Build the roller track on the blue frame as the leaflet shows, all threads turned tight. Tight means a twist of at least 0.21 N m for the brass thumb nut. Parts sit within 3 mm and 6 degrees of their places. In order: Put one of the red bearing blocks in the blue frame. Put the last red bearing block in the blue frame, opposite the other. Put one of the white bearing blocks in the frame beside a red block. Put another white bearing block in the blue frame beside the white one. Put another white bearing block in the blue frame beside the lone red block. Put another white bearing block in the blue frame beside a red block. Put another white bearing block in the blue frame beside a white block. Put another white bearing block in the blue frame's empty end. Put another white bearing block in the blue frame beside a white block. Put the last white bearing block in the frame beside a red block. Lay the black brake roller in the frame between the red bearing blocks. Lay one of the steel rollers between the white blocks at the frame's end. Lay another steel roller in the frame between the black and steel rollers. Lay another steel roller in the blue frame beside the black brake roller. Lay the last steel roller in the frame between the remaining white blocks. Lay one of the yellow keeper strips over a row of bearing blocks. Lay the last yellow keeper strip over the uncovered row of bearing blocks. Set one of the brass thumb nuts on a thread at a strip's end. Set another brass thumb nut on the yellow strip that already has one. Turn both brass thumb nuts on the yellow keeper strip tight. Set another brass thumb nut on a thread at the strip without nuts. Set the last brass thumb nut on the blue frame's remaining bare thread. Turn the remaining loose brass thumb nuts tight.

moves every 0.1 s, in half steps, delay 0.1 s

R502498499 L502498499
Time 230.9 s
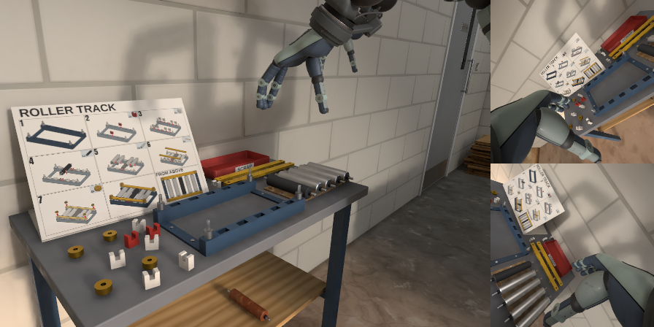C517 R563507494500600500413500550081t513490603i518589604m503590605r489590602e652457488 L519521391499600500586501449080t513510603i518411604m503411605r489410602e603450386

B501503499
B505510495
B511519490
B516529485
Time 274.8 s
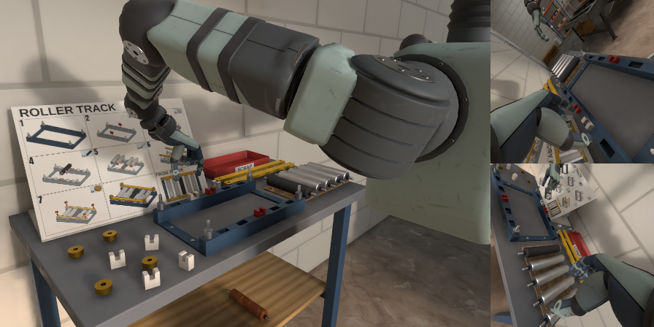C517 R574551491500600499407500536059t513504604i518576605m503575605r490576602e657515465 L464569440501600501420501440030t513491605i513431606m505464562r492466555e469493364

L464498377499544499500
L465502379497544500500
L469516391499540501500
L474532413500532500500
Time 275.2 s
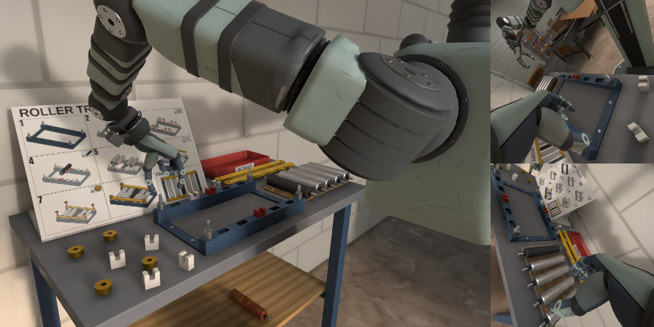C517 R574551491500600499407500536059t513504604i518576605m503575605r490576602e657515465 L456569415500600500405500468030t513491605i513431606m505464562r492466555e468487356

L483542444499520499500
L493546473
L498550490499502501500
L500550497
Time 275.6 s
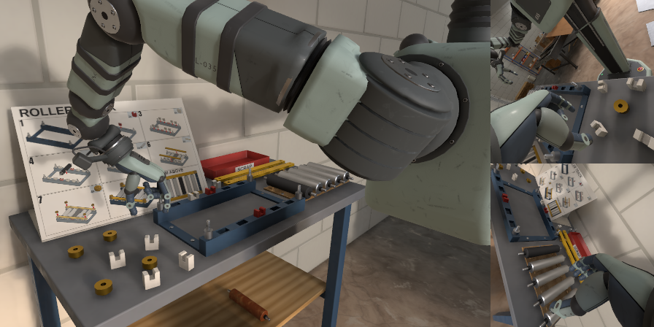C517 R574551491500600499407500536059t513504604i518576605m503575605r490576602e657515465 L453577405501600500402501480030t513491605i513431606m505464562r492466555e467490357

L501542499
L501532499
L501518499
hold
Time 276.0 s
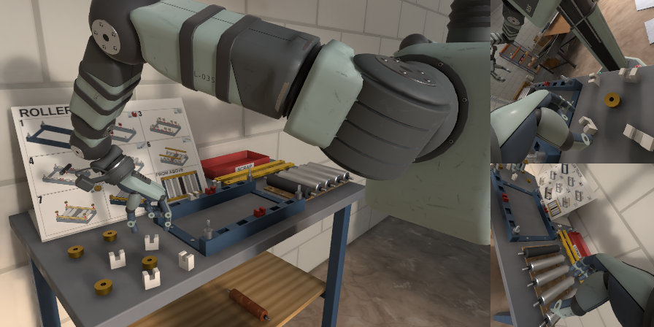C517 R574551491500600499407500536059t513504604i518576605m503575605r490576602e657515465 L453586405500600499402500480030t513491605i513431606m505464562r492466555e466495359

hold
hold
hold
L500508497501502499500t500496500i500503500
L499516499503504500500t500493500i500507500
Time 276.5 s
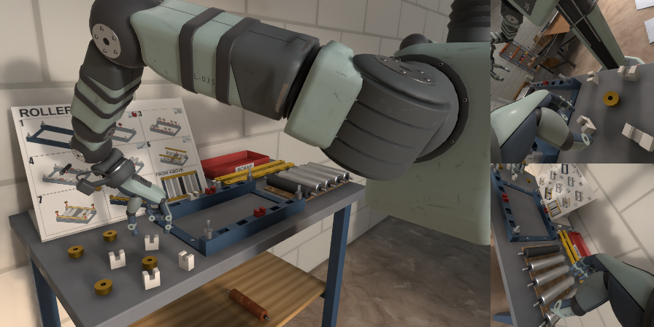C517 R574551491500600499407500536059t513504604i518576605m503575605r490576602e657515465 L453588405500600499402500480030t513490605i513432606m505464562r492466555e466496359

L499520499t500490500i500510500
L500518500i500506500
L501512499t500495499i501506499m500500499
Lt499500500i500503500m500499500
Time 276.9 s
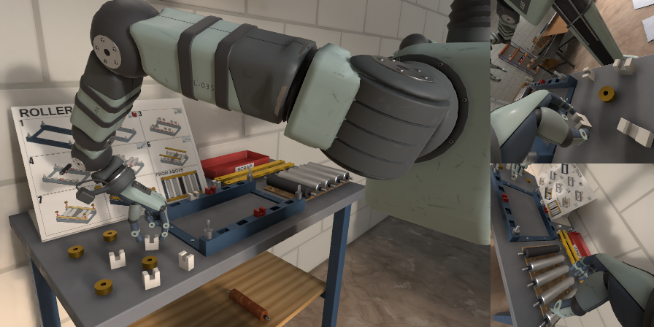C517 R574551491500600499407500536059t513504604i518576605m503575605r490576602e657515465 L453591405500600500402500482017t513482605i513440606m505464562r492466555e465499360

Lt500498500i500504500
Lt500497500
Lt500495499i500505499
Lt500489498i501512497m500500498r500500498
Lt501485496i502517495m500500497
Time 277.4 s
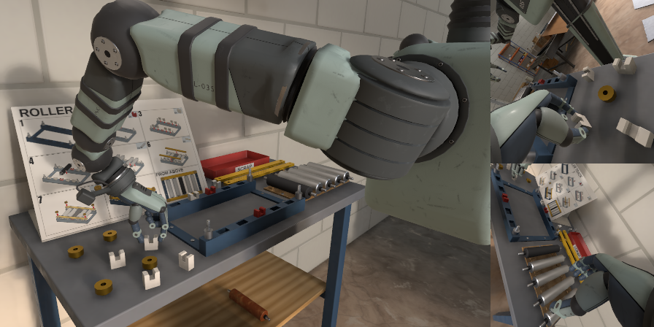C517 R574551491500600499407500536059t513504604i518576605m503575605r490576602e657515465 L453591405500600500402500482013t513479604i513444606m505463562r492466555e465499360

Lt501486497i502514496r500500497
L500488497t501488497i502512496m500500497
L500472497t501490498i502509498r500500498
L503448497t501493498i501507498m500500497r500500498
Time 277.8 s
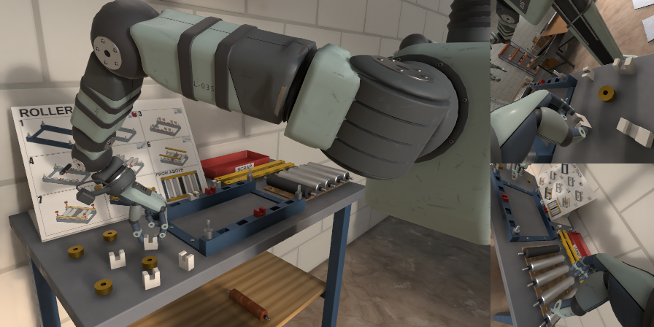C517 R574551491500600499407500536059t513504604i518576605m503575605r490576602e657515465 L453590405500600500402500482012t512479604i513445605m506463559r492466552e466497360

L503432497t501494499i501505499r500500498
L500432497t500496499i500504499m500500498r500499498
L500440497r500499499
L501448501499498499500t500497499i500503499m500500501r500499501
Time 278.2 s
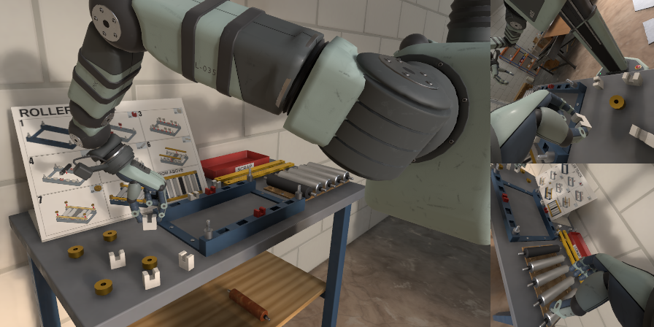C517 R574551491500600499407500536059t513504604i518576605m503575605r490576602e657515465 L453577405500600501402500482013t513479604i513445605m506463556r492466550e468489357

L502452510499494499500m500500502
L505456538501482499500t501495499i501505499
L509462568501468499500t501491498i501508498
L514478597500454500500t501487497i502513496m500500498r500500499e494526517
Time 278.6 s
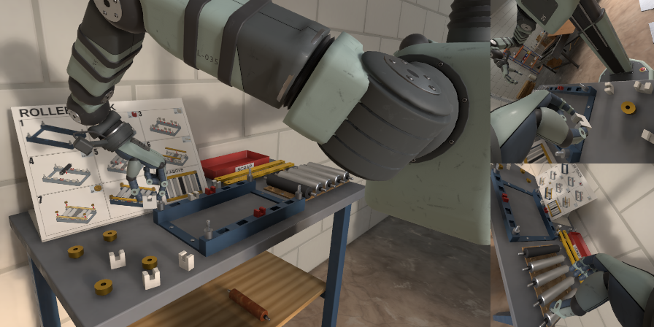C517 R574551491500600499407500536059t513504604i518576605m503575605r490576602e657515465 L454567411501600501404501473013t513480604i513445605m506463558r492465551e468487356

L515494613500444500500t501485497i502514496r500500498e493538527
L515508610500444500500
L512520599503452500500t501487497m500500498r500499498
L511534566503466500500t501489497i501512497m500500498r500499498
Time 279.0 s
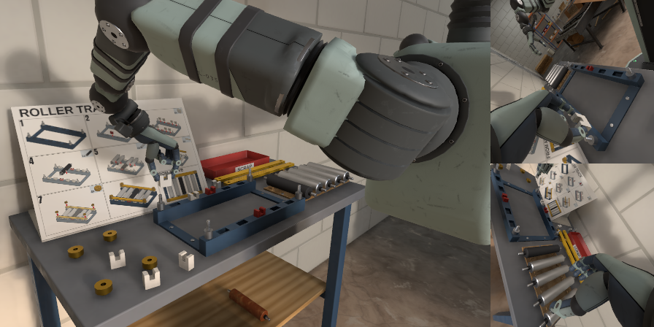C517 R574551491500600499407500536059t513504604i518576605m503575605r490576602e657515465 L457567434501600500421501439011t513478604i513445605m506463556r492465549e468494363

L507546535501482501500t501492498i501509498
L503548511501492501500t501494499i501507499m500499499
L500544503t501495499i501505499m500500501r500500501
L500538497t500497500i501504499m500500502r500501502
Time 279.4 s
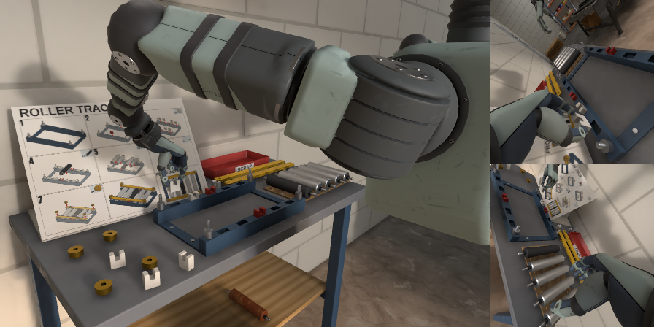C517 R574551491500600499407500536059t513504604i518576605m503575605r490576602e657515465 L458575441501600501429501430012t513479604i512445606m506463554r492464548e468499366

L501530496m500501503r500501503
L500516497t500497499i500503499m500500503r500501503
Lt500497499i500502499m500500503r500501503
Lm500500503
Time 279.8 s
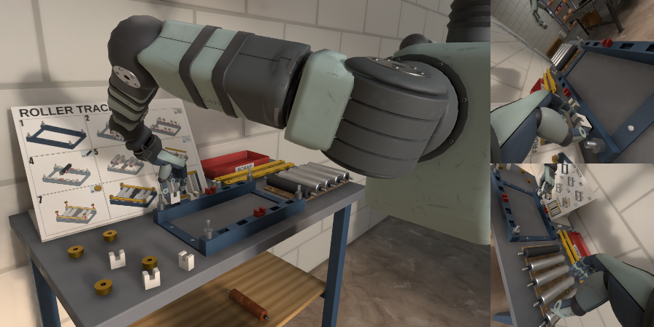C517 R574551491500600499407500536059t513504604i518576605m503575605r490576602e657515465 L458581441501600501429501429013t513480605i513444606m506463557r492465551e467503367

Li500503499r500500502
Lt500493499i501508499r500500501
Lt501488497i502512497m500500499r500500499
Lt501484496i502516495m500500497r500500498
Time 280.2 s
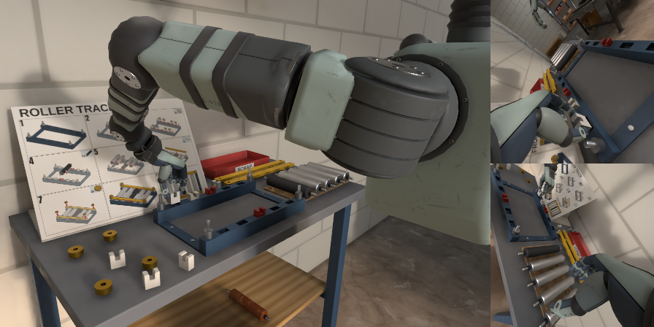C517 R574551491500600499407500536059t513504604i518576605m503575605r490576602e657515465 L458581441501600501429501429012t513479604i513445605m506463559r492466553e467503367

Lt501487497i502513496
Lt500490498i501509498m500500497r500500498
Lt500492498i501507498m500500497r500500498
Lt500495499i501505499
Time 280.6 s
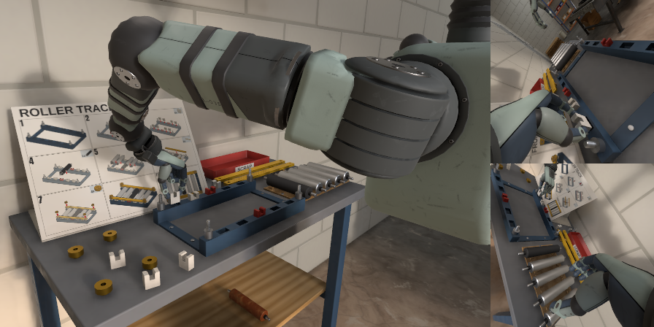C517 R574551491500600499407500536059t513504604i518576605m503575605r490576602e657515465 L458581441501600501429501429012t512479604i512445605m506463555r492466550e467503367

L503504497501500501500t501496499i501504499m499500500r500499499
L504508499503500503500t501497499i501503499m499500502r500499501
L503512500m500500503r500500502
L501510499t500495499i500505499m500500503
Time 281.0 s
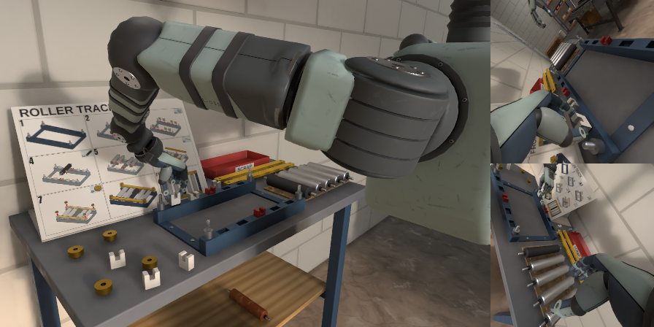C517 R574551491500600499407500536059t513504604i518576605m503575605r490576602e657515465 L458583442499600502429501429013t513480604i513444605m505463556r492465550e467504367

L500506497t500491498i501509498
Lt501486497i502514496m500499500r500500499
Lt501483496i502516495m500500498r500500498
Lt501485496i502515495
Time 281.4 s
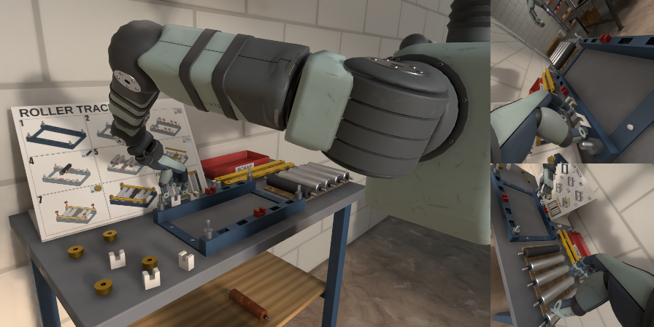C517 R574551491500600499407500536059t513504604i518576605m503575605r490576602e657515465 L458584442499600502429501429012t513478604i513445605m505463557r492465551e467504367

Lt501488497i502513496m500500498r500499498
Lt501490498i502510497m500500498r500499498
Lt500492498i501508498
Lt501494499i501507499m500499499
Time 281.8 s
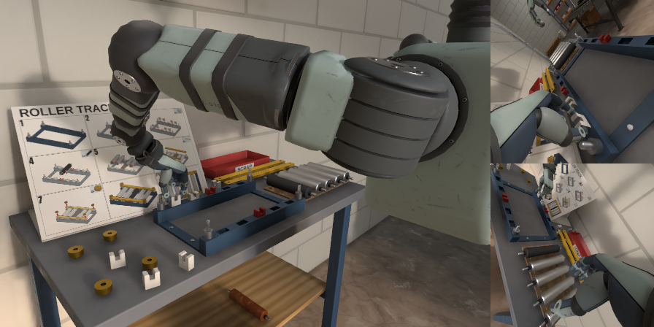C517 R574551491500600499407500536059t513504604i518576605m503575605r490576602e657515465 L458584442499600502429501429012t512479604i513445605m505463554r492464548e467504367

L500500497t500495499i500505499
L500506497t500498500i500502500m500500501
L503512497t500501500i500500499m500501501
L501510496
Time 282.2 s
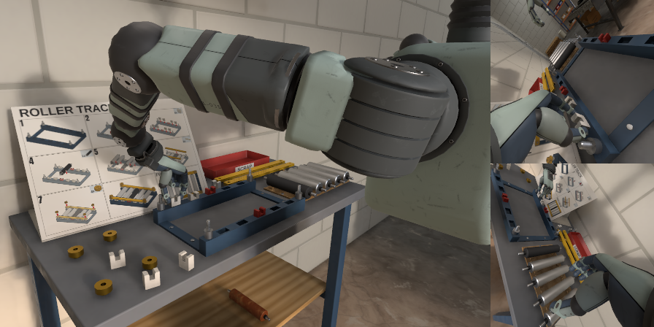C517 R574551491500600499407500536059t513504604i518576605m503575605r490576602e657515465 L458585442499600502429501429013t512479605i513444606m505463555r492464548e467505368

L500504497t500501500i500499500
Lt500501500i500499500
Lt500503500i501497500
L501490499t500507500i500493500m500500502r500501503
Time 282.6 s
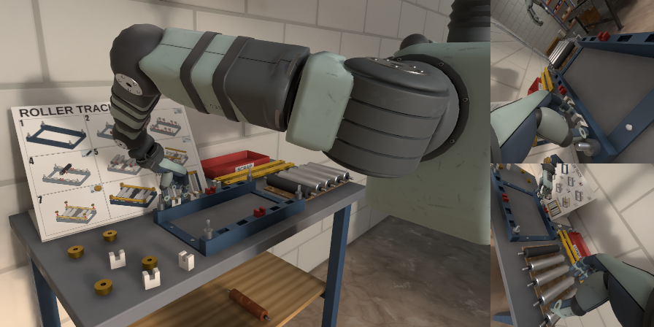C517 R574551491500600499407500536059t513504604i518576605m503575605r490576602e657515465 L458586442499600502429501429014t513480605i513443605m505463555r492464548e467505368

L503478500t500512499i500490500m500500505r500501504
L501462499t500515499i500491500m500500505r500501505
L501452496500500500500t500514499i500494500m500500505r500501505
L501448493500502500500t500509500
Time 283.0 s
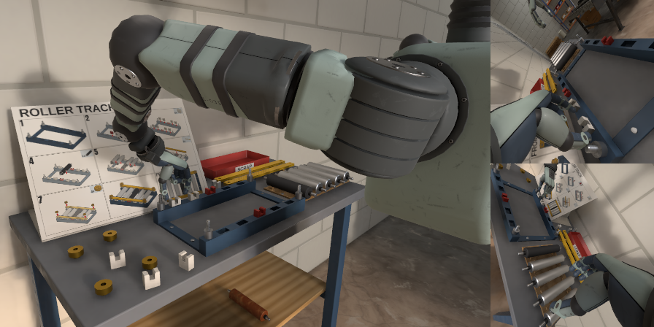C517 R574551491500600499407500536059t513504604i518576605m503575605r490576602e657515465 L459579442499600502429501429032t513492604i513432605m505464560r492466553e468501367

L503452486500508500500m500500502
L508456463500526500500t500497501r500500501
L518460436500546500500t500494500
L527474409499566499500t500494500
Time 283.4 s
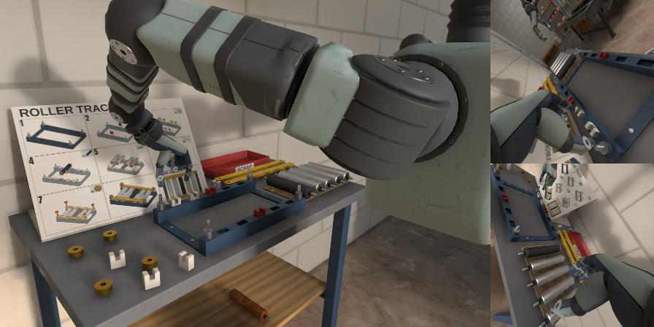C517 R574551491500600499407500536059t513504604i518576605m503575605r490576602e657515465 L460571437499600502421501439035t513495604i513431605m505464562r492466555e468496364

L532488388499580499500
L533496381499588499500
L534500379497592500500
L534500379497592500500
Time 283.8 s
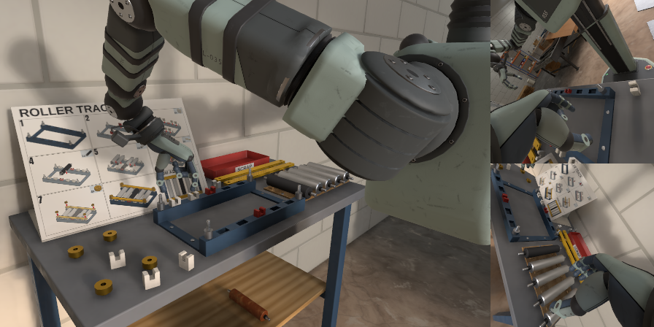C517 R574551491500600499407500536059t513504604i518576605m503575605r490576602e657515465 L466569415500600502400500492031t513491604i513431605m505464562r492466555e471485361

L534502382497588500500
L529518402497572500500
L522534423500556500500
L511544455500534500500e533508552
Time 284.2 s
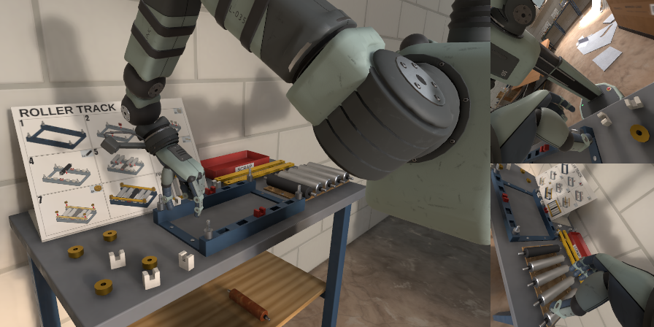C517 R574551491500600499407500536059t513504604i518576605m503575605r490576602e657515465 L473572392500600501414499551030t513491604i513431605m505464562r492466555e486472370

L504544479e515524545
L500548492e500536537
L500550494500502500500e493538530
L501542496e492534523
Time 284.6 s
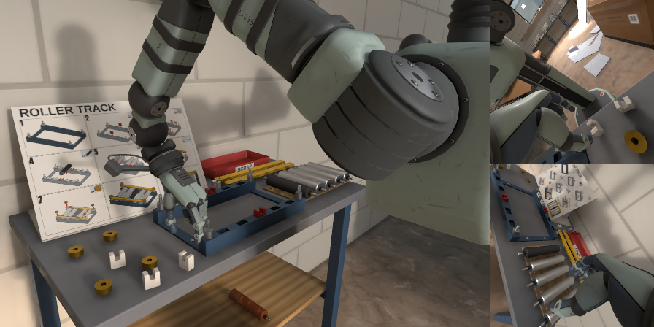C517 R574552491500600499407500536059t513504604i518576605m503575605r490576602e657515465 L474581389500600500417500556030t513491604i513431605m505464562r492466555e488476377

L501530499500500500500
L501516499
L500506497
hold
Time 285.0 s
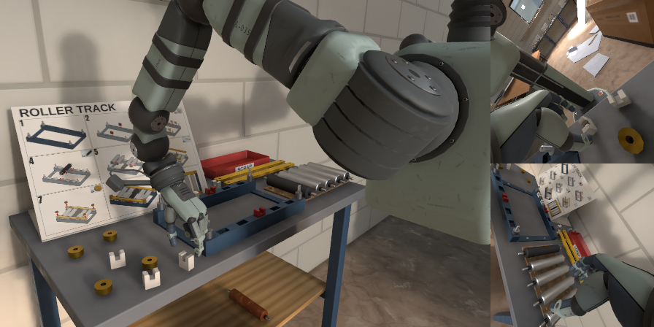C517 R574551491500600499407500536059t513504604i518576605m503575605r490576602e657515465 L474587389500600500418500557030t513491604i513431605m505464562r492466555e486481380

hold
hold
L500508500500502500500t500497500i500503500
L499518501t500493500i500507500
L497524500t500490500i500510500
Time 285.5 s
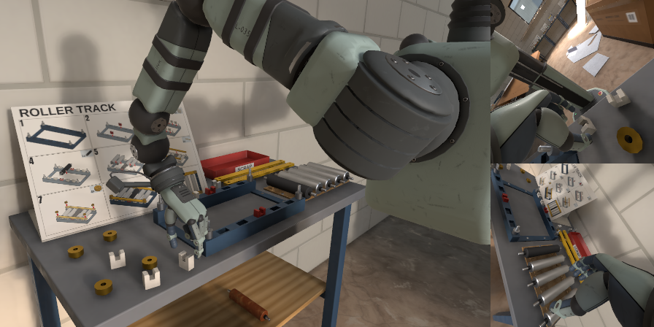C517 R574551491500600499407500536059t513504604i518576605m503575605r490576602e657515465 L474588390500600500418500557029t513490604i513432605m505464562r492466555e486482381

L499522499t500489500i500510500
L499512499t500496500i500504500
Lt500502500
Lt499500500i500502500
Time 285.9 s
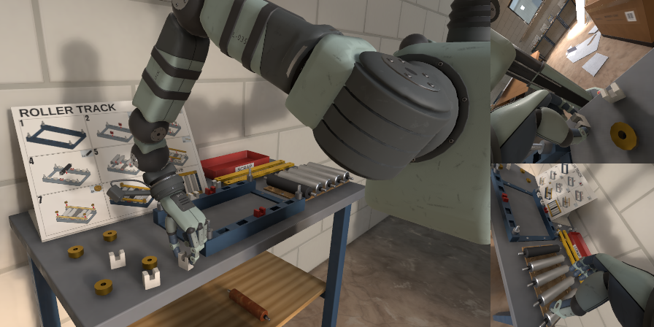C517 R574551491500600499407500536059t513504604i518576605m503575605r490576602e657515465 L473592390500600500418500557015t513480604i513442605m505464562r492466555e485485382

Lt500499500i500501500
L500500497t500493499i500507498
Lt500499500i500502500
Li499500500
L500498497t501494499i501506499
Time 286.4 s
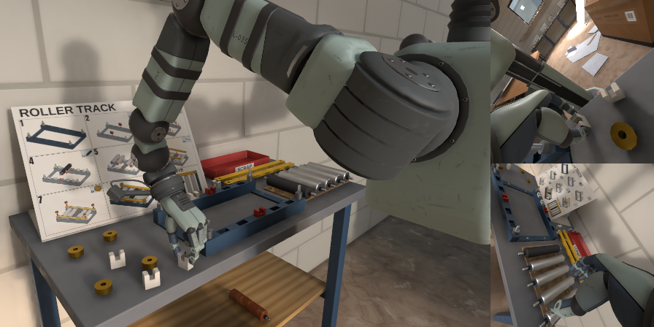C517 R574551491500600499407500536059t513504604i518576605m503575605r490576602e657515465 L473592390500600500418500557013t513480604i513443605m505464562r492466555e485485382

L500486497t501487497i502513496m500500498r500500498
L500470497t501483495i502517494m500500497
L500446497i502515495r500500497
L500428497t501483495i502515495m500500497
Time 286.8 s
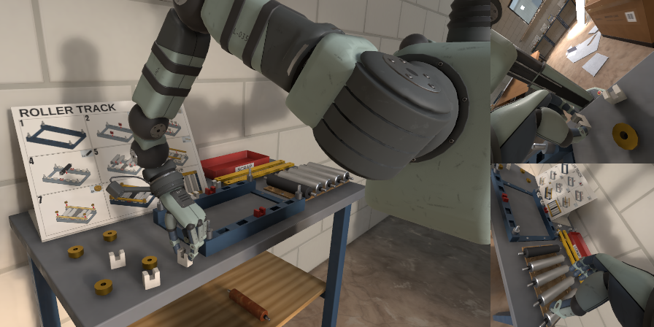C517 R574551491500600499407500536059t513504604i518576605m503575605r490576602e657515465 L473588390500600500418500557011t513478604i513445605m506464560r492466553e487481380

L501430496m500500497r500500498
L501440499t501484496r500500498
L504448501500498500500m500500497r500500498
L511450511500490500500
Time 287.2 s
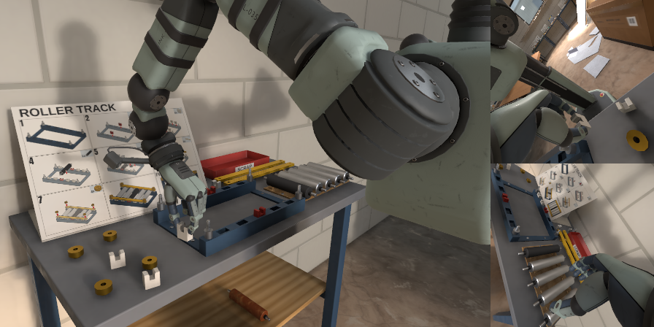C517 R574551491500600499407500536059t513504604i518576605m503575605r490576602e657515465 L473574390500600500418500557011t513478604i513445605m506464557r492466551e491472376

L531458534500472500500t501486496i502513496m500500498r500500498
L554466556499452499500t501488497i502512497m500499498r500499498
L571482576499436499500i502511497
L581494588500426500500t501489497i502511497r500499499e456516457
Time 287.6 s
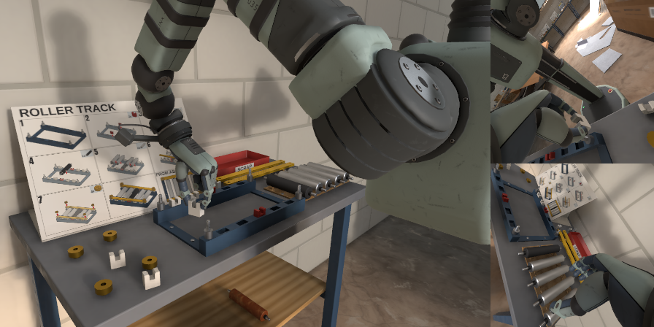C517 R574551491500600499407500536059t513504604i518576605m503575605r490576602e657515465 L482566399500600500406500535011t513478604i513445605m506463554r492466549e487469367

L589500593501422499500t500490498i501510498m500499499r500499499e464520471
L590498594501422499500t500491498i501509498e477516486
L590500594501422499500r500499499
L589502593501422501500t501493499i502508498
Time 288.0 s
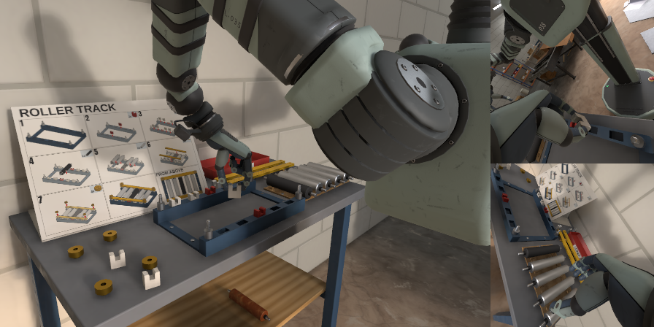C517 R574551491500600499407500536059t513504604i518576605m503575605r490576602e657515465 L500565419501600499402501480012t512478604i512444605m506462553r492465548e482471364

L583508587501424501500t501495499i501506498m500501501
L576518577503432500500t501496499i501504499m500501502r500500501
L553536555501452499500t500496499r500501502
L530550529501474499500t500493499i500506499m500500502
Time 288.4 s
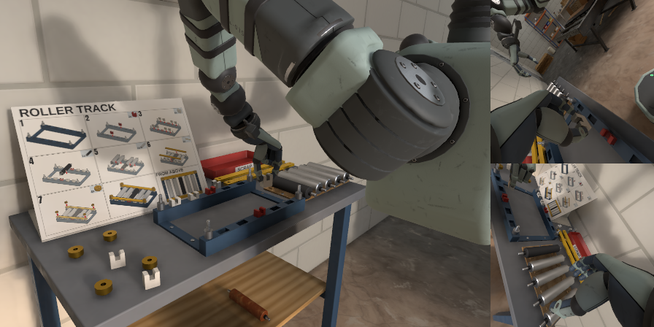C517 R574551491500600499407500536059t513504604i518576605m503575605r490576602e657515465 L517568437501600500424501435013t513479604i513444605m506463554r492464548e485473372

L511552511503488500500t501490497i501510497m500500501
L503548500t501489497i501511497m500500499r500499499
L500540497
L500532497t501489498i502511497
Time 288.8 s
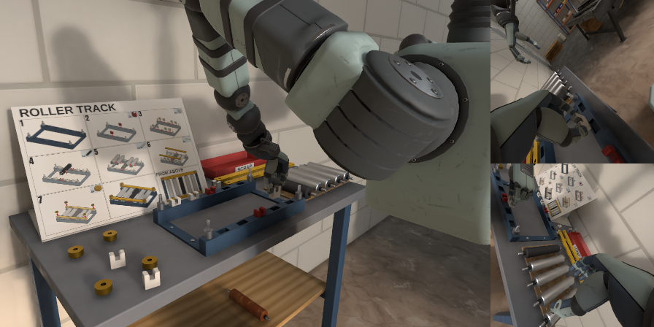C517 R574551491500600499407500536059t513504604i518576605m503575605r490576602e657515465 L519577440501600501430501429012t512478604i513445605m506463555r492465549e485478376

L500518497t501488498i502512497m500499499r500500499
L500506497t501488497
hold
Lt501491498i501509498
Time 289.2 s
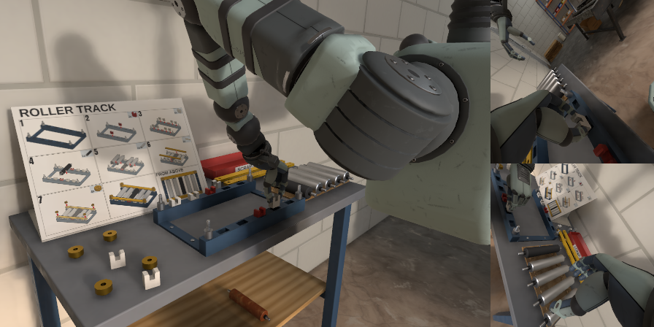C517 R574551491500600499407500536059t513504604i518576605m503575605r490576602e657515465 L519582440501600501430501429012t512478604i513445605m506462553r492464547e484481378

Lt501494499i501507499
Lt500495499i500506499m500501501r500500501
Lt500497500i501505499m500501502r500501502
Li501504499m500501503r500501503
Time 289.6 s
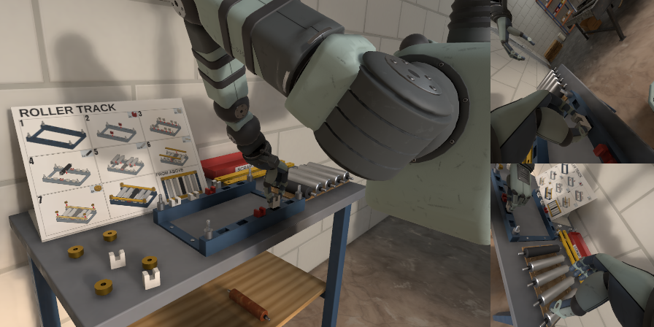C517 R574551491500600499407500536059t513504604i518576605m503575605r490576602e657515465 L519581440501600501429501429013t513479604i512444606m506462554r492464548e484481378

Lt500497499i501503499m500501504r500501503
Lt500497499i500502499r500501503
Lt500498499m500500503r500501503
L504502499503500500500t500497499i500504499
